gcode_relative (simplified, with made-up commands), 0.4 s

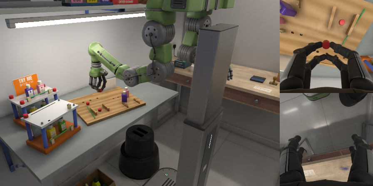R 10 -592 126, 0 0 -100, 97 -24 0, 126, tips 18 -74 147, 18 74 147, -18 74 147, -18 -74 147. L 511 210 131, 1 -1 -100, -2 100 -1, 14, tips 18 14 146, 18 -16 146, -18 -6 143, -18 5 143. Base. Camera -438 958 677, 57 -70 -44, -77 -64 2

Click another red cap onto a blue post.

T2 G91 G1 X-32.8 Y106.6 Z33.4 A-0.3 B0.1 C-9.7 S0.0
T2 M100 (thumb) 0.0 2.0 0.2
T2 M100 (index) 0.0 -3.2 1.2
T2 M100 (middle) 0.0 -3.2 1.2
T2 M100 (ring) 0.0 2.1 0.2
